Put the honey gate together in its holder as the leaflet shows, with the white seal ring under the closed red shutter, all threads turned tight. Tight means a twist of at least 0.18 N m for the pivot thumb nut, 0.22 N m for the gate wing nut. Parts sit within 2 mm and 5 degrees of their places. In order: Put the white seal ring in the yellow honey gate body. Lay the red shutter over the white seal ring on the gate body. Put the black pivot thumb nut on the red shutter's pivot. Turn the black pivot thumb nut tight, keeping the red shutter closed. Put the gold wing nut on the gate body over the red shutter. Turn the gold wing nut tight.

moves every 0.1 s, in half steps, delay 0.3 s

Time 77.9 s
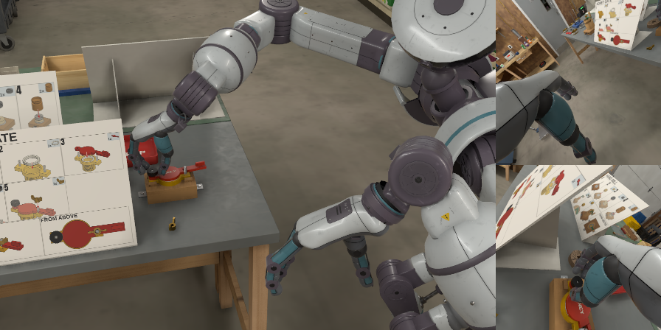C533 R439711568498600501402497520031t521532653i534584655m509584654e525645662 L528667420500600501600500500119t521514652i530370654m506370654e625689374

R498496502496426500500
R498498504496430500500e508524514
R498502504496432500500
R496500502496434500500e494526496
R498502500498434500500
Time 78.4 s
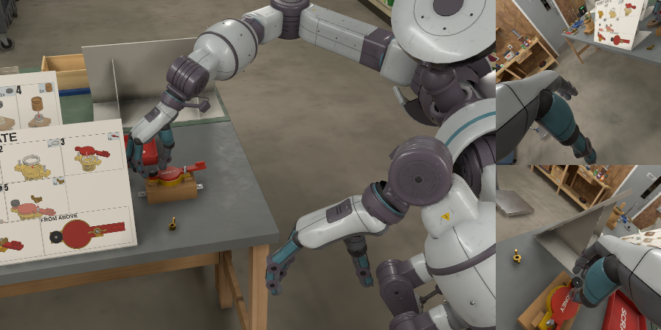C533 R439710568498600499415498448032t521532653i534584655m509585655e533647673 L528667420500600501600500500119t521514652i530370654m506370654e624689374

R498500500498432500500e477530475
R498502500500424498500
R498500500500416498500
R498504500500408498500e448538425
R498502498500400498500
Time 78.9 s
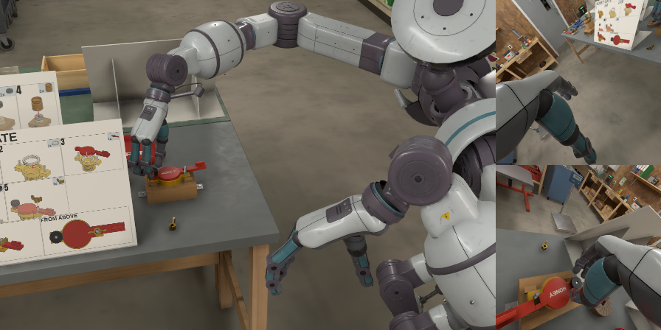C533 R439711568498600497458497409032t521532653i534584655m509585655e531654671 L528667420500600501600500500119t521514652i530370654m506370654e624689374

R498500496502394498500e433510382
R500504496504390498500
R500504496504390500500t500503500i500496500m501497500e439490361
R500506496504390498500t500505500i500494500m501493500
R500504498504410498500m500495500
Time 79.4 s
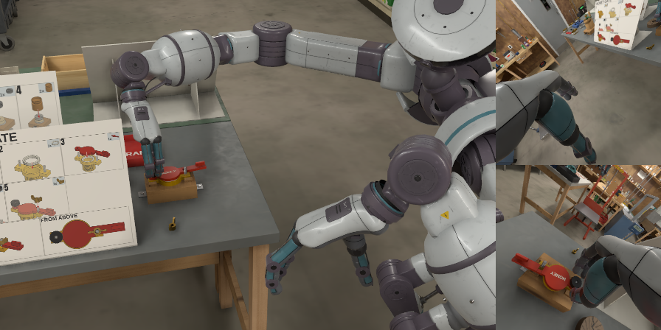C533 R439711568501600496536496407032t521532653i534584655m509585655e518661652 L528667420501600500600499500119t521514652i530370654m506370654e624689374

R502502498504450498500t500504500i500494500m500495500
Rt500499500i500499500m500499500
R502500502504498500500t500503499i499498499m500498499
Rt501507498i499497498m500497498
Rt501510497i499496498m499496498
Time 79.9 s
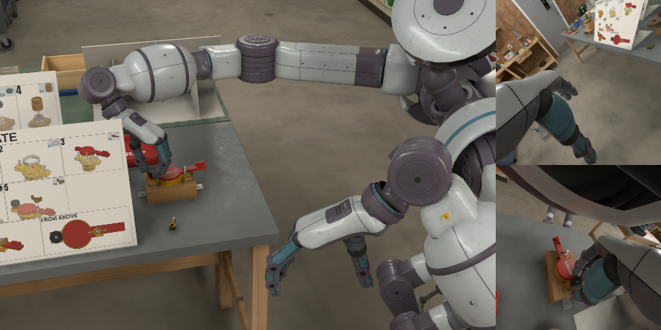C533 R439711568503600498591496459022t521536653i534578655m509579655e508660626 L528667420501600500600499500119t521514652i530370654m506370654e624689374

Rt501509498
R500500500500530500500i500496499e507496532
R500500502500572500500
R502498504500604498500e541510623
R502498504498614498500i499495499
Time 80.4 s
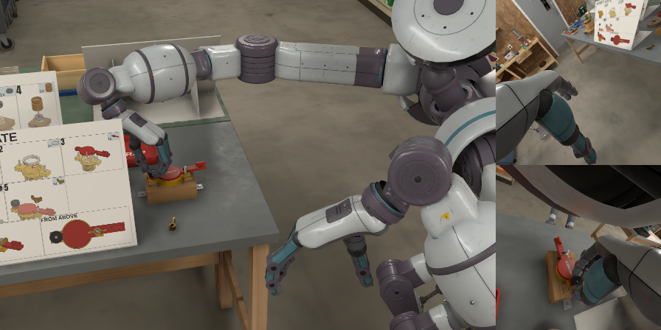C533 R439711568503600499592497460019t521538652i533577654m509577654e508660625 L528667420501600501600499500119t521514652i530370654m506370654e624689374

R502498502496614500500e563504639
R502498500496614502500
R502498500494606502500e569482614
R504498500494596502500
R504498500494588502500
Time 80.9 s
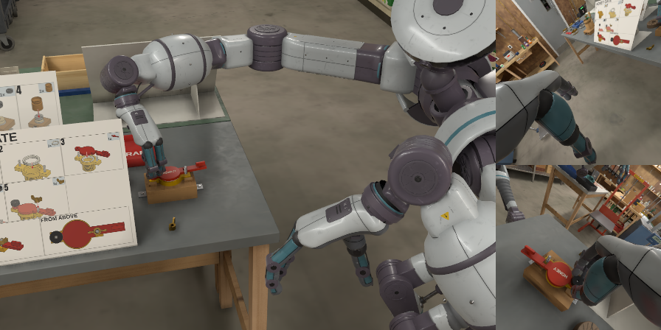C533 R439712568502600500536499407018t521538652i534577654m508576653e517661651 L528667420500600501600500500119t521514652i530370654m506370654e624689374

R502498498496578502500e541458551
R502498498496570502500
R502498498498566502500
R502500498498566500500e514450510
R502500498498566500500e510464506
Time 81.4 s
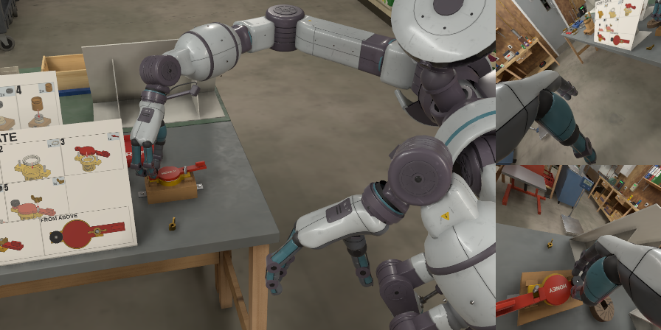C533 R439712568500600498457498410018t521538653i534576654m508576653e530654671 L528667420500600501600500500119t521514652i530370654m506370654e624689374

R502500498500566502500
R502500498500570502500
R502500496500576500500
R502502496500580500500
R500502496502590500500e459480441
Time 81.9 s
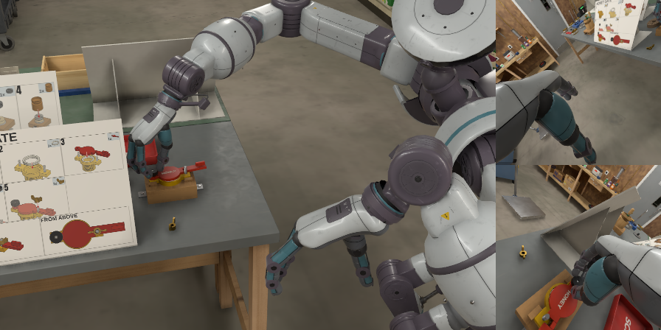C533 R439712568499600498415498448018t520538652i534576654m508576653e533644673 L528667420501600501600499500119t521514652i530370654m506370654e624689374

R500502496504602500500
R498502496504610498500e440478401
R498502498504612498500
R500502498504586500500
R500502498504546500500
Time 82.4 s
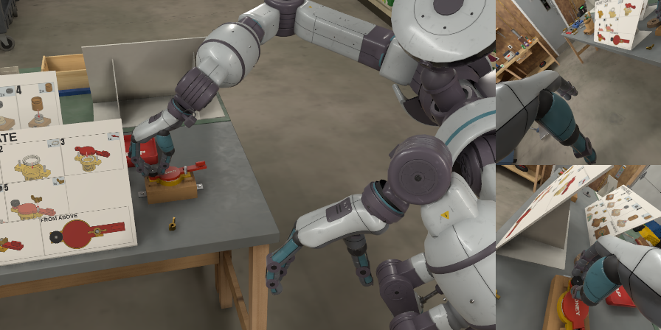C533 R439712568497600498402497519018t520538652i534576654m508576653e526640663 L528667420501600500600499500119t521514652i530370654m506370654e624689374

hold
hold
hold
R500502498502496500500t502506499i499496499
R500500500502494500500t500502500i500499500m500499500
